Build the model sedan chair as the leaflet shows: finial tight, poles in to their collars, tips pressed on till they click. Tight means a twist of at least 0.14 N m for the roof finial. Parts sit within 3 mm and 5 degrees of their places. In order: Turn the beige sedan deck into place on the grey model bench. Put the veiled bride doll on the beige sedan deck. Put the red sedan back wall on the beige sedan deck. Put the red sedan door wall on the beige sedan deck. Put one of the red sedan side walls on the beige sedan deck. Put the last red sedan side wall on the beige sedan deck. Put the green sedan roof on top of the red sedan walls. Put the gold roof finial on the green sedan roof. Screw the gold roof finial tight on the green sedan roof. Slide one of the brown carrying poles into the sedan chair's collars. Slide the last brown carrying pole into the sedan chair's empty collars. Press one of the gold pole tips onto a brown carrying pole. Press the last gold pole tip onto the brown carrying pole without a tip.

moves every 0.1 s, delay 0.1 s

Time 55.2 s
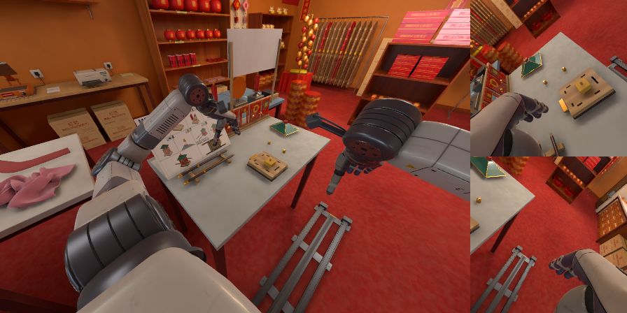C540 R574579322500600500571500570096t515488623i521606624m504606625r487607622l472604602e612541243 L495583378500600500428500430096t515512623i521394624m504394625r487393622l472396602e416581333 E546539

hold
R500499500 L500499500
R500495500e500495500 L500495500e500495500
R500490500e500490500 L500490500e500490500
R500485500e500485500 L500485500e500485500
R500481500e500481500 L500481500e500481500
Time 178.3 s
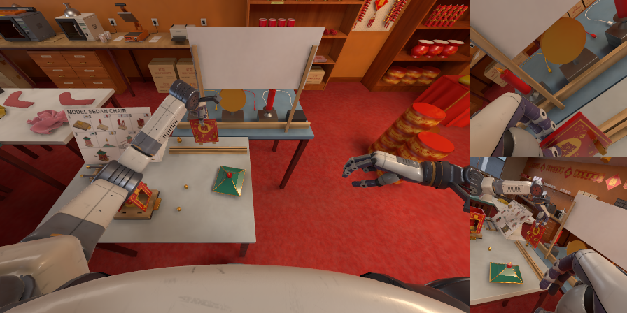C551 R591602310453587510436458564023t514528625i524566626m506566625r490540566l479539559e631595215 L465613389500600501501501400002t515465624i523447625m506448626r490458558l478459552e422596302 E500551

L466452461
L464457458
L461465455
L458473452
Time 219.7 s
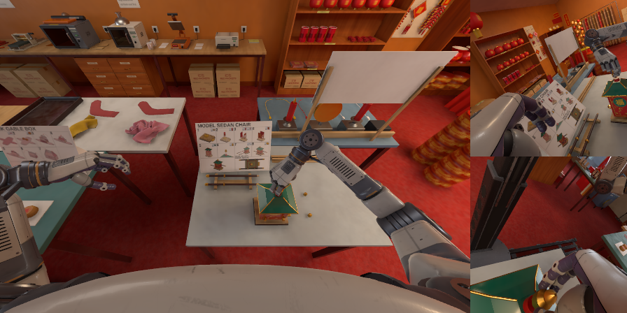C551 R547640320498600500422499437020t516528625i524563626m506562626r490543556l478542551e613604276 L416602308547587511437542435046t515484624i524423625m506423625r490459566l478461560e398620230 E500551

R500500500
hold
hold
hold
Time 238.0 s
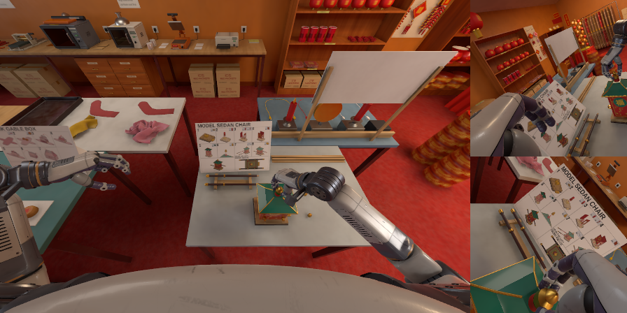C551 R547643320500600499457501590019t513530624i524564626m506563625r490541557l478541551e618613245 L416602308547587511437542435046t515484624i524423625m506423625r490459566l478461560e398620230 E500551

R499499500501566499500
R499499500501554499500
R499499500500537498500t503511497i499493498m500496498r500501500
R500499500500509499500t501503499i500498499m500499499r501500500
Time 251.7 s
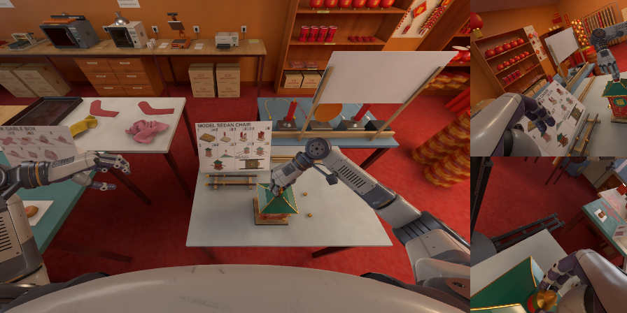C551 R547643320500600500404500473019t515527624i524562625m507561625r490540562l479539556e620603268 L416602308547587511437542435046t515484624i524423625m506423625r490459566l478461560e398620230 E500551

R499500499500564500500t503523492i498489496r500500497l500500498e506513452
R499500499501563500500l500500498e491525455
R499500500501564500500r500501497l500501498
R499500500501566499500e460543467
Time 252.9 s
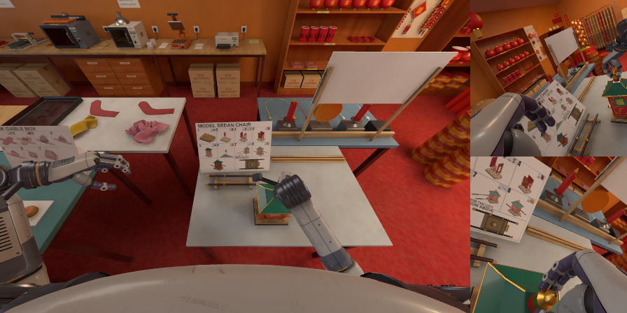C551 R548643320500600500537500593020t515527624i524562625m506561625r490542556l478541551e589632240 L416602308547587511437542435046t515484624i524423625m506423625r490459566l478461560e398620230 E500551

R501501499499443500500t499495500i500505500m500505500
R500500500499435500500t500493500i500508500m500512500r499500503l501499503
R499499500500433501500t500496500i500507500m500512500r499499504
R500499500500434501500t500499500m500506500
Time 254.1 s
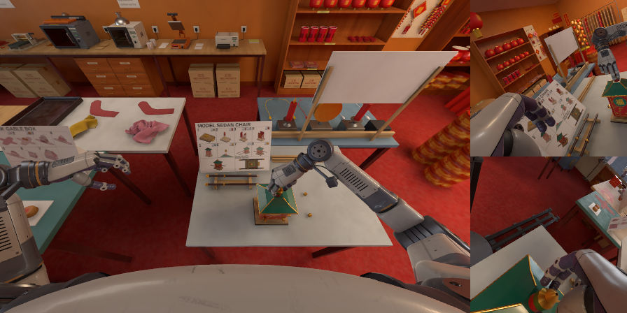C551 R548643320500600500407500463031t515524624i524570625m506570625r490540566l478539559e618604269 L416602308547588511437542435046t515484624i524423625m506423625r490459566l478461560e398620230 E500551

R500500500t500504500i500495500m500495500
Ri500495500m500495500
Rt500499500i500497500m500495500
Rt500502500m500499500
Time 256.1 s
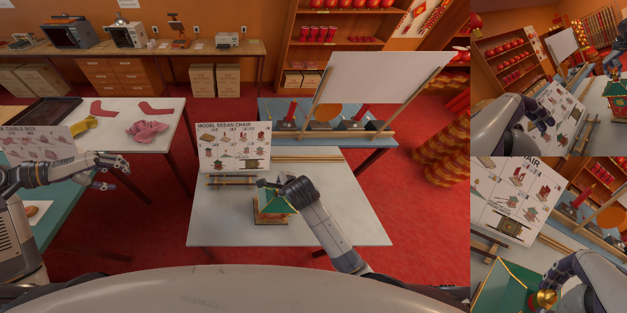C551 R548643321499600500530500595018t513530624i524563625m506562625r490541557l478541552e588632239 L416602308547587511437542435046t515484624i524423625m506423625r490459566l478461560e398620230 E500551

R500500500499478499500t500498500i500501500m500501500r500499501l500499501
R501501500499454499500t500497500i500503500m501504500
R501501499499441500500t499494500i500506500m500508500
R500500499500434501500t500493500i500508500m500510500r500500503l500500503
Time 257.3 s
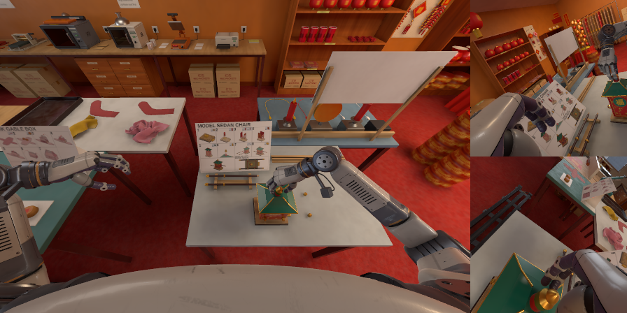C551 R548644320501600500400501494036t515521624i523572625m506572625r490541564l479540557e621605262 L416602308547588511437542435046t515484624i524423625m506423625r490459566l478461560e398620230 E500551

R499499500499462500500i500495500m500495500
R500499500499479500500t500504500i500495500m500495500
Rt500504500i500495500m500495500
Ri500495500m500495500
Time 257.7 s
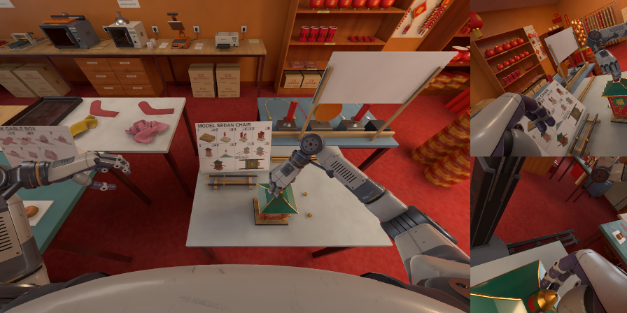C552 R548643320500600500418500443025t515526624i523566625m506567625r490540566l479539560e614604274 L416602308547587511437542435046t515484624i524423625m506423625r490459566l478461560e398620230 E500551

Rt500501500i500499500m500499500
Rt501510497i499495498m500496498r500500498l500500499
Rt502520494i499491497m499492496r500500497l500500497
R500500500500508500500t503525492i498488496m499489495l501500497
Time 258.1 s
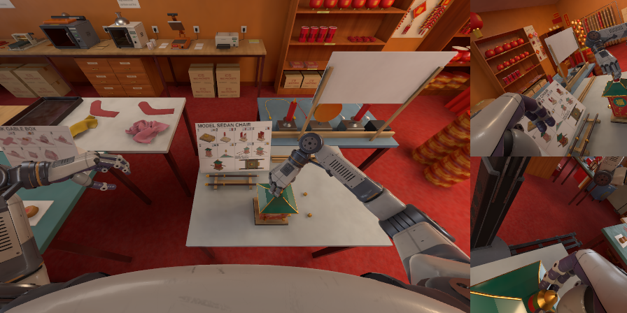C551 R548643320500600499419500442021t515528624i523564625m506564625r490540565l479539559e614604275 L416602308547587511437542435046t515484624i524423625m506423625r490459566l478461560e398620230 E500551

R500500500500519500500t502523492r500500497
R500500499501535500500t503523492i498487496r500500497l501501498
R500500499501547500500l500500498
R500500499501548500500t503520494i499488497m500491497r500500497l500500498
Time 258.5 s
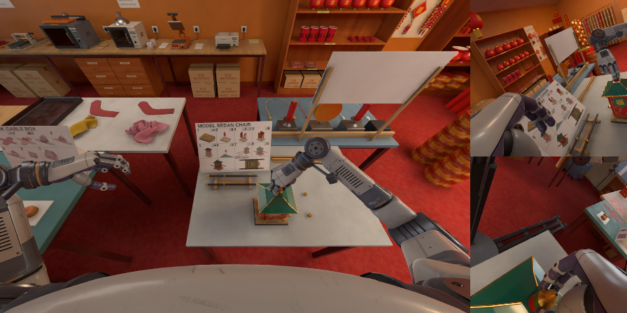C551 R548643320500600500405500470019t514530624i524564625m506563625r490540562l479540556e617605270 L416602308547587511437542435046t515484624i524423625m506423625r490459566l478461560e398620230 E500551

R500500499501540501500t503523492i498487496m500490496l500500498
R499500500501532500500r500501497l500501498
R499500501501529500500t504523492l500501498e505504478
R500500501500528500500r500501498l500501498
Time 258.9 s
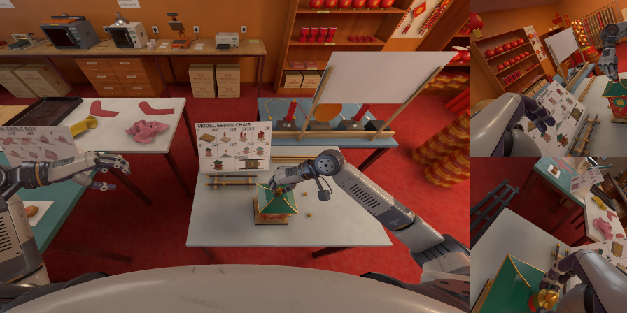C551 R547643320500600500402500521018t514529624i524563626m506563625r490541559l479540553e623604257 L416602308547587511437542435046t515484624i524423625m506423625r490459566l478461560e398620230 E500551

R500500500500529500500t504519494i498489497m500492497r500501498l500501498
R500500499500528500500t504516495i498491497m500493497
R499500499501528500500r499501499l500501499
R500500500501528500500t505518495i499490497m500492497r499501499
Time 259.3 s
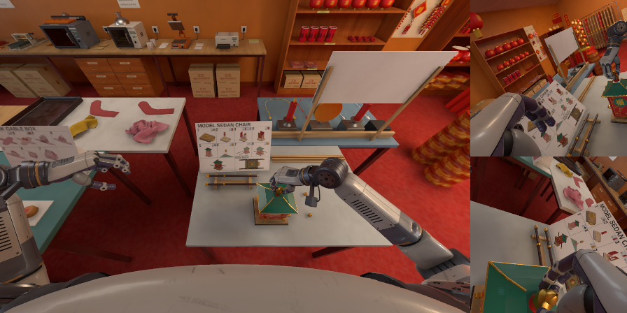C551 R548643320500600500420500560019t512529624i523563625m506563625r490542556l478542551e623607248 L416602308547587511437542435046t515484624i524423625m506423625r490459566l478461560e398620230 E500551

R500500500500528500500t507521493i499489496m500491496
R500500500500523500500t508524492i498489496m499489496
R500500500500517500500t510524492r500501500
R500500500500512500500
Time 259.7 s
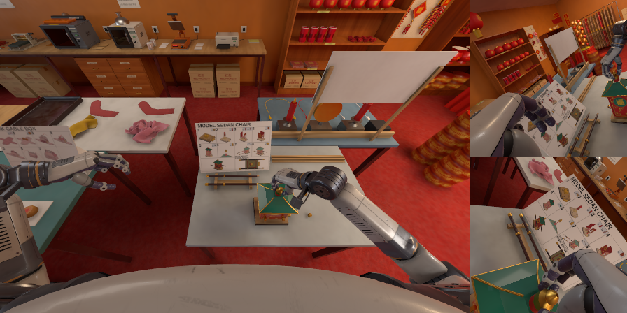C551 R548643320500600501442499581018t510529624i524562625m506564625r490543556l478542551e619612244 L416602308547587511437542435046t515484624i524423625m506423625r490459566l478461560e398620230 E500551

R500500500500510500500t512524492
R500500500500497500500
hold
hold
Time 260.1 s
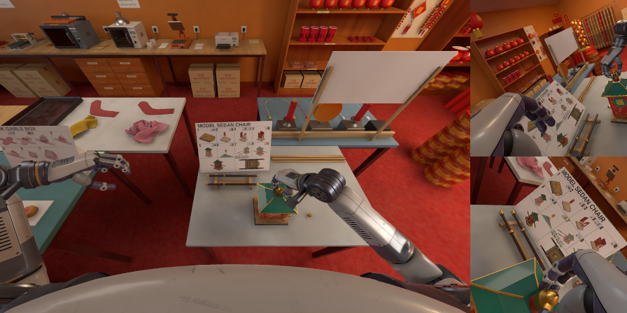C551 R548643320500600501443499582018t511530624i524562625m506563625r490543556l478542551e618613243 L416602308547587511437542435046t515484624i524423625m506423625r490459566l478461560e398620230 E500551

hold
Rt512524492i498488496m500489495
R500500500500502500500t512525491i498487496m500488495
R500500500500504500500t513525491
R500500500500507500500
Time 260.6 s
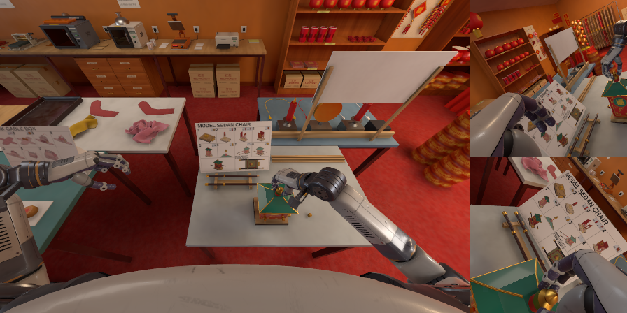C551 R548643320500600501443499582018t512529624i524562625m506563625r490543556l478542551e619612244 L416602308547587511437542435046t515484624i524423625m506423625r490459566l478461560e398620230 E500551

R499500500500508500500i497487495
R499500500500507500500
R500500500500505500500
R500500500t514526490
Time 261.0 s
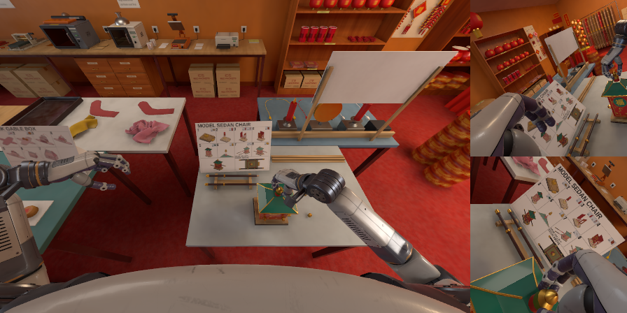C551 R548643320500600501450499586018t512529624i524562625m507563625r490543556l478542551e617614243 L416602308547587511437542435046t515484624i524423625m506423625r490459566l478461560e398620230 E500551

hold
hold
Rt509516495i498492497m499493497
Rt501503500i500498500m500499500
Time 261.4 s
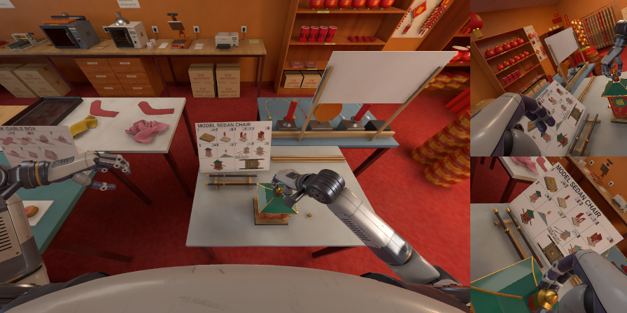C551 R548643320500600501451499587020t512528624i525563625m506564625r490543556l478542551e617614242 L416602308547587511437542435046t515484624i524423625m506423625r490459566l478461560e398620230 E500551

Rt499498500i500501500m500502500
Rt500496500i500504500m500504500
Rt501493500i500509500m500508500r500499501l500499501
Rt503488500i499514500m500512500r500500503
Rt503491500i499510500m500509500r500498506l501498505
Rt502495500r500499503l501499503
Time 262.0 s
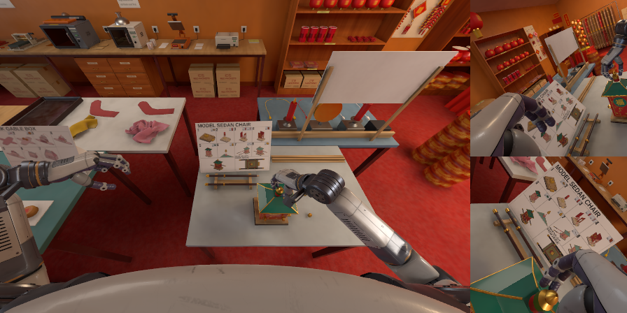C551 R548643320500600501451499587035t512522624i525571626m506571625r490542557l478541552e617615242 L416602308547587511437542435046t515484624i524423625m506423625r490459566l478461560e398620230 E500551

Rt501500500r500497504l501499506
Rr500498504l500499504
Rl500499504
hold
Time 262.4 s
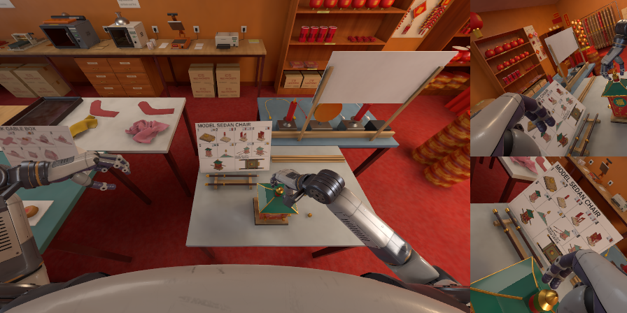C551 R548643320500600501451499587044t514517624i524576625m506576625r490539564l478539558e617615242 L416602308547587511437542435046t515484624i524423625m506423625r490459566l478461560e398620230 E500551

Rr500501501
Rr500501501
Rr500501501
R500499500 L501500501t500496500i500504500m500503500
R500487500500499500500 L518500510499494503500t500488500i500512500m500512500
R501471500 L540500523498487507500t500497500i500503500m500503500
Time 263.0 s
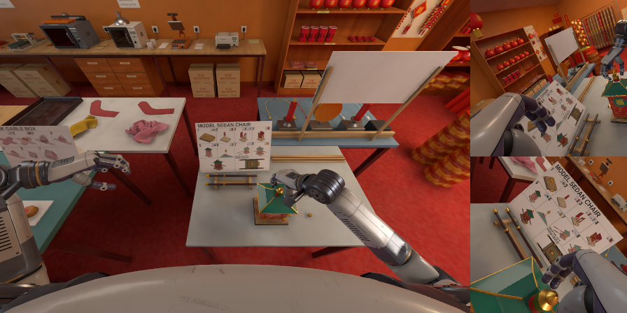C551 R548643320500600501451499587044t514518624i524576625m506576625r490540566l478539559e617615242 L416602309547587511437542435045t515484624i524424625m506423625r490459566l478461560e398620230 E500551

R506464499501498501500 L557499531497483510500t500494499i500502499m500503499r500500499l501500499
R514470497502497503500 L562498534496482511500t500496500i500504500m500504500r500501500l501500500e503502527
R525478494503495507500 L562498534496481511500t500496500i500505500m500505500e504501540
R535484491504492510500e537459460 L561499534496481510500t500497500e509500553
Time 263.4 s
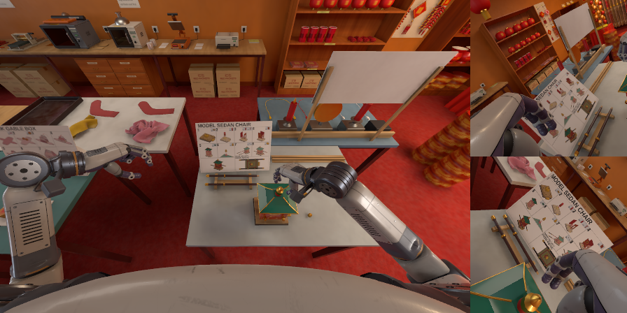C551 R550632320498600502449497586044t514518624i524576625m506576625r490540566l478539559e621611245 L433602319535593514446532422031t515476624i524430625m506430625r490460566l479461559e399621235 E500551

R542489488505491512500e536452448 L557500532496482509500t500498500e516500557
R546492488506490514500e522462443 L553503530495483508500t500493498i500503499m500503499r500499498l500499499
R550494488506489515500e507477444 L550508528495483507500t499500500i500501500m500501500r500499500l500499500
R555495488506489516500e493494450 L549517529494483507500t500496499i500503499m500502499r500500499l500500499
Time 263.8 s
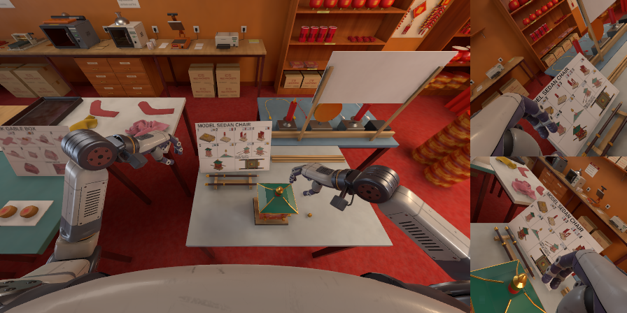C551 R564627316483598507441484579044t514518624i524576625m506576625r490540566l478539559e633595228 L454603332519597514463520409023t515472624i524434625m506434625r490460566l479461559e404621257 E500551

R556495488506489516500e486507463 L548527528493482508500t500502500i500499500m500499500r500500501l500500501
R551495489505490516500e485514478 L544539526492482508500t501496500i500501500m500502500r500500499l500500499
R540496491504491513500e489513491 L537549522493483507500t501493498i499503499m500503499r500500497l500500497
R527498494503493509500 L529557518494485505500m500504499l501500497
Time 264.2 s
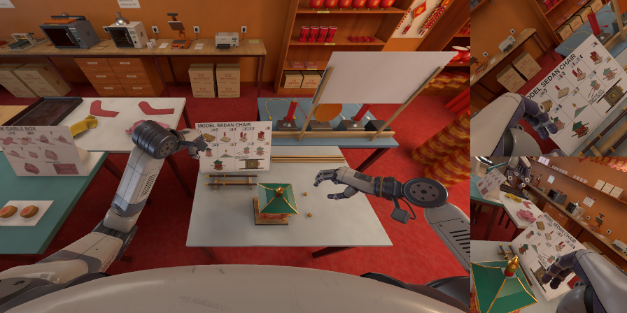C551 R584624312462592511436465569044t514518624i524576625m506576625r490540566l478539559e630596212 L472612342507599507484509402020t515470623i524435625m506435625r490460566l479461559e420622273 E500551

R515499496501495505500 L523562514495489504500t499504501i500498501m500498501r500500501l500500501
R506499498 L520565512496493503500r500500502l500500502
R501499499 L518565511498496502500i501497501
R500500500500500500500 L519566511t500503501m500499500r500500501l500500501e508508489
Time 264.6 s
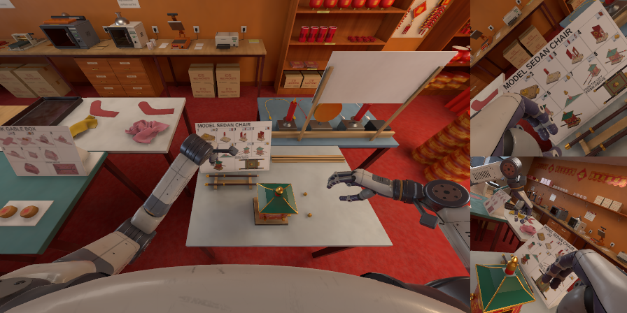C551 R592624310453588510435458563044t514518624i524576625m506576625r490540566l478539559e628598212 L483638349500600500500500400020t515470624i523435625m506435625r490460565l478461558e432627270 E500551

L519565511e500502496
L518566511e503501499
L516565511e510503498
L516563509e517505497
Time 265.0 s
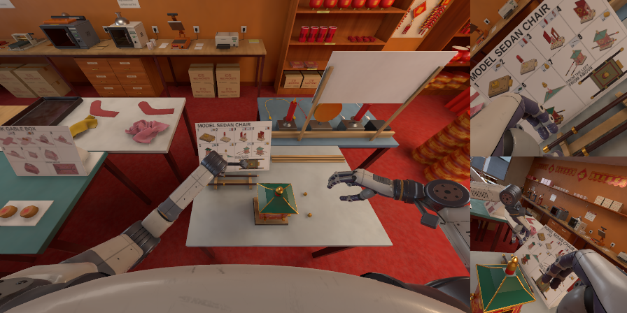C551 R592624310453588510435458563044t514518624i524576625m506576625r490540566l478539559e628598212 L489659353499600500501500400022t515472625i524435625m506435625r490460566l478461559e433627269 E500551

L514557508e518503498
L510548506
L506536504
L502523501
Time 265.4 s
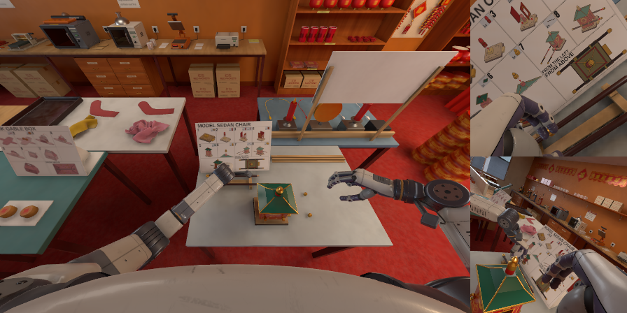C551 R591624310453588510435458563044t514518624i524576625m506576625r490540566l478539559e628598212 L495681356499600500501500400022t515472625i524435625m506435625r490460566l478461559e440628269 E500551

L500513500
L499506500
hold
hold
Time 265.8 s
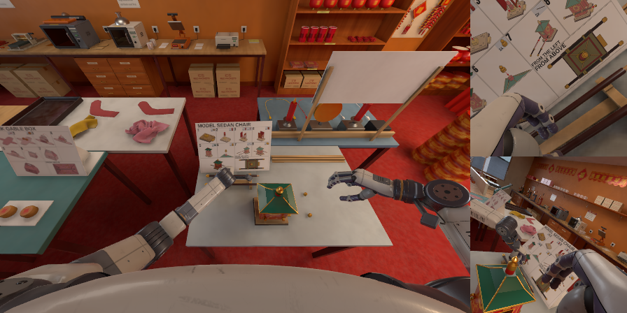C551 R592624310453588510435458563044t514518624i524576625m506576625r490540566l478539559e628598212 L496688357500600500501500400022t515472625i524435625m506435625r490460566l478461559e443629269 E500551

R500500500 L500509499
L500517498
L500521498
L500517499500500499500
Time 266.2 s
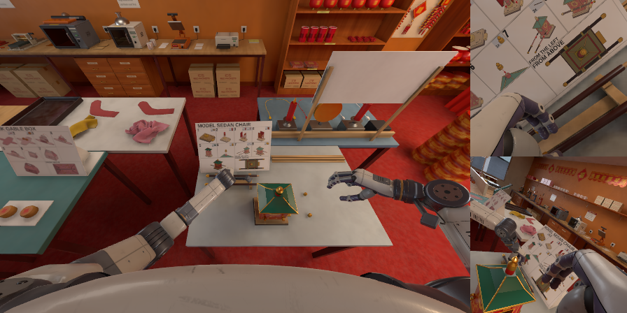C551 R591624310453588510435458563044t514518624i524576625m506576625r490540566l478539559e628598212 L496691357499600500501500400022t515472625i524435625m506435625r490460566l478461559e443629269 E500551

L500512500
L500507500
L500503500
hold
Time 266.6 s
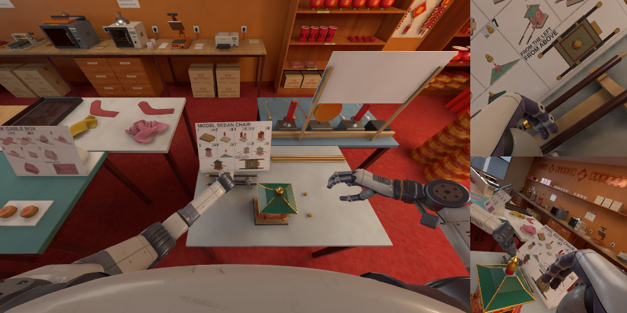C551 R591624310453588510435458563044t514518624i524576625m506576625r490540566l478539559e628598212 L496696356500600500501500400022t515472625i524435625m506435625r490460566l478461559e445629269 E500551

hold
Lt500494500i500504500m500505500
hold
Lt500494500i500504500
Lt500495500i500505500m500505500
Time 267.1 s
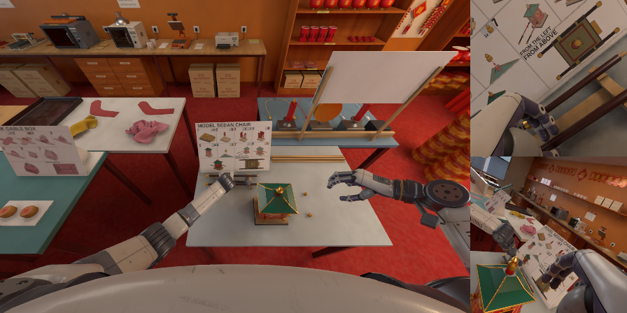C551 R591624310453588510435458563044t514518624i524576625m506576625r490540566l478539559e628598212 L496696356500600500501500400013t515467625i524438625m506439625r490460566l478461559e445629268 E500551

Lt500495500m500505500
Lt500500499i500505500m500505500
Lt500497499i500501500m500501500
Lt501492497i499502499m500502498r500500499l501500499
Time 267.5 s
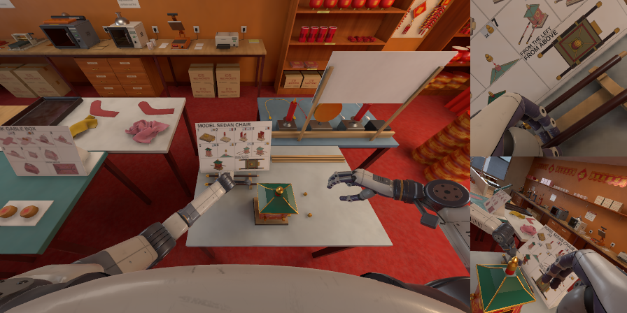C551 R591624310453588510435458563044t514518624i524576625m506576625r490540566l478539559e628598212 L496696356500600500501500400009t515466625i524442626m506442626r490460566l478461559e445629269 E500551

Lt501486496i499503498m500503497r500500497l501500497
Lt501488497m500504498
Lr500500497
Lt501490497i499504499r500500497l501499498
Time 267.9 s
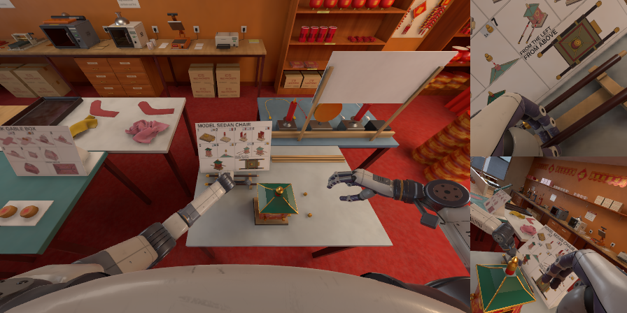C551 R591624310453588510435458563044t514518624i524576625m506576625r490540566l478539559e628598212 L496696356500600500501500400008t515464624i524441625m506441625r490460563l479461556e445629269 E500551

Ll501499498
Lr500500497l500500498
Lr500500497l500500498
hold
Lr500499497l500499498
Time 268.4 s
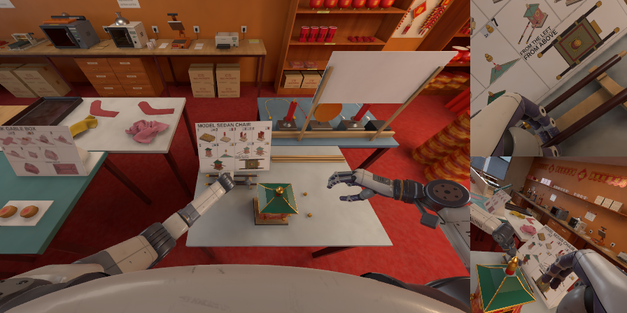C551 R591624310453588510435458563044t514518624i524576625m506576625r490540566l478539559e628598212 L496696356500600500501500400008t515464625i524441625m506441625r490460560l479460554e445629269 E500551

Le495497505
Le487493513
Le482489520
Lr500499499l500499499e482487523
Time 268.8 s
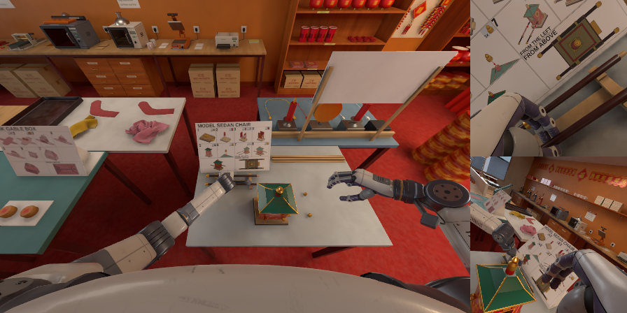C551 R591624310453588510435458563044t514518624i524576625m506576625r490540566l478539559e628598212 L496696356500600500501500400008t515464624i524441625m506441625r490459557l479459552e443628271 E500551

Le483485523
Le485483524
Lr499498499e487482524
Le490481524
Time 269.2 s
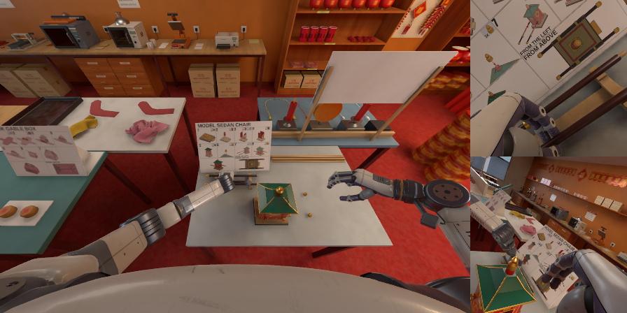C551 R591624310453588510435458563044t514518624i524576625m506576625r490540566l478539559e628598212 L496696356500600500501500400008t515464625i524442625m506442625r490458556l478458551e436623279 E500551

Le492481524
Le494480524
Le496484518
hold
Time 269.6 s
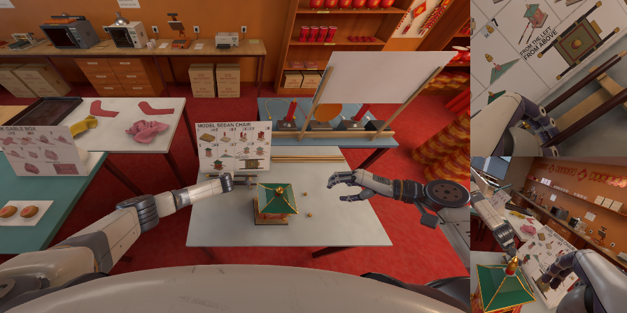C551 R591624310453588510435458563044t514518624i524576625m506576625r490540566l478539559e628598212 L496696356500600500501500400008t515464625i524442625m506442625r490457556l478458551e432615288 E500551

hold
hold
L500494500
L499488501499500500500
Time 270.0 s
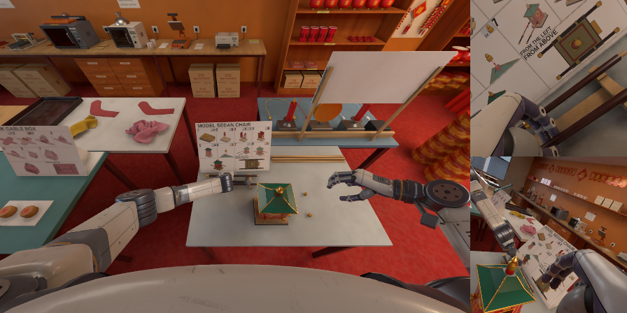C551 R591624310453588510435458563044t514518624i524576625m506576625r490540566l478539559e628598212 L496696356500600500501500400008t515464625i524442625m506442625r490457556l478458551e432613290 E500551

L494478507493499500500
L489472511487499500500
L484470506480500500500e488476520
L481476492476501500500e485478516
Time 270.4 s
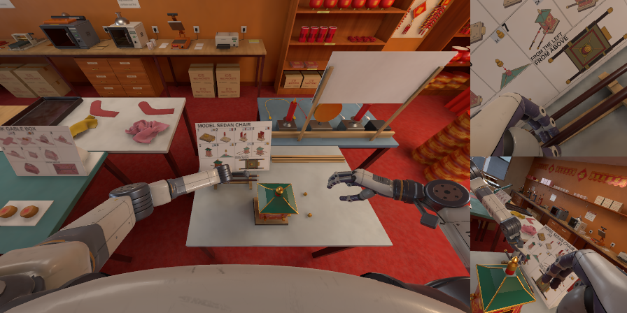C551 R591624310453588510435458563044t514518624i524576625m506576625r490540566l478539559e628598212 L493688359500599489502489401008t515464624i524441625m506442625r490457556l478458551e429610293 E500551

L481483474474501500500e483484508
L484490460474500500500e484492500
L491497456476500500500
L499502461480500500500
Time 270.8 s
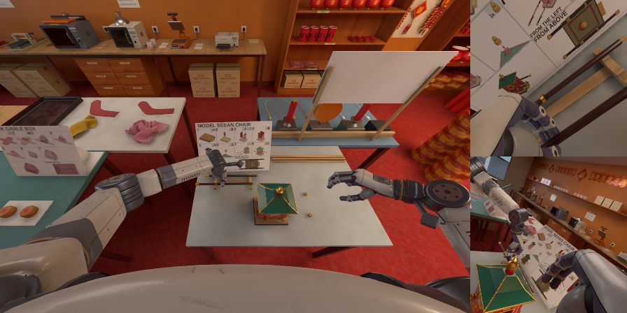C551 R591624310453588510435458563044t514518624i524576625m506576625r490540566l478539559e628598212 L486681347501590457502457410008t515464624i524441625m506442625r490457556l478458551e423603296 E500551

L507505473487500500500
L511505483492500500500
L510504493496500500500
L508503497
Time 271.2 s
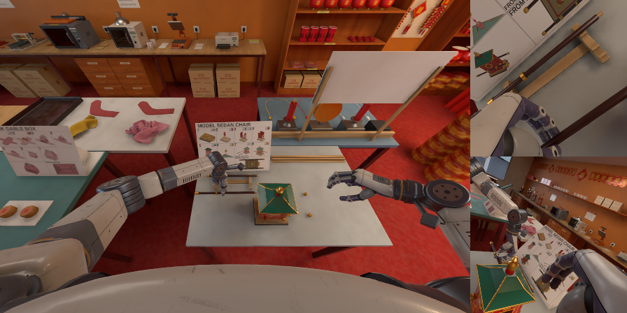C551 R591624310453588510435458563044t514518624i524576625m506576625r490540566l478539559e628598212 L489682336501582443501443418008t515464624i524441625m506442625r490457556l478458551e424605296 E500551

Lt500491497m499505497
hold
hold
hold
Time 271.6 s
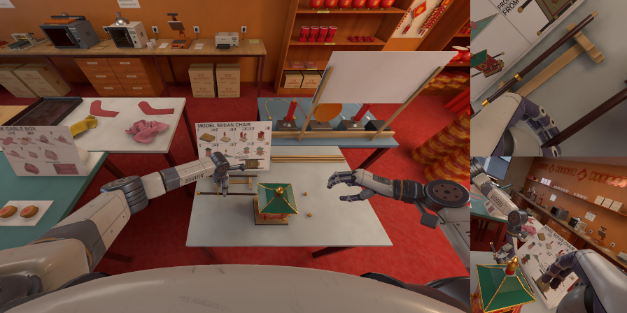C551 R591624310453588510435458563044t514518624i524576625m506576625r490540566l478539559e628598212 L490683336501582443501443418008t515464624i524441625m506442625r490457556l478458551e425605296 E500551

L502500500
L504500500500500499500
L506500500
L506499500500501499500
L506499500500501499500
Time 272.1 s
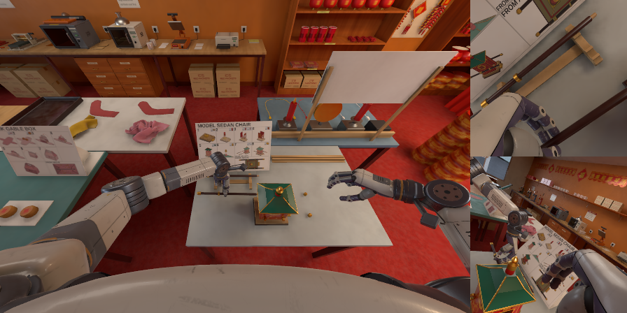C551 R591624310453588510435458563044t514518624i524576625m506576625r490540566l478539559e628598212 L491683336502582443501443418008t515464624i524441625m506442625r490457556l478458551e426605296 E500551

L505500500
L505500500
L506500500
L506500500
